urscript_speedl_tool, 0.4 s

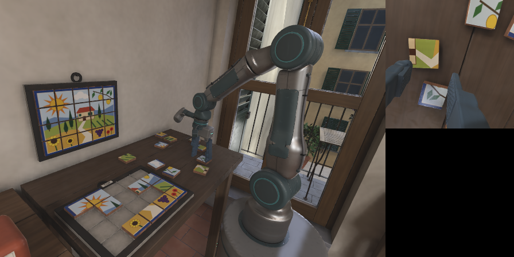R 54 417 798, -5 100 3, -82 -6 57, 61. Base. Camera 1332, 4 35 94, 99 -10 0

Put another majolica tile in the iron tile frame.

speedl(in_tool([-0.122, 0.018, 0.025, -0.01, -0.01, 0.02]), a=5)
rq_move(83)
set_base([0.000, 0.000, 0.000])
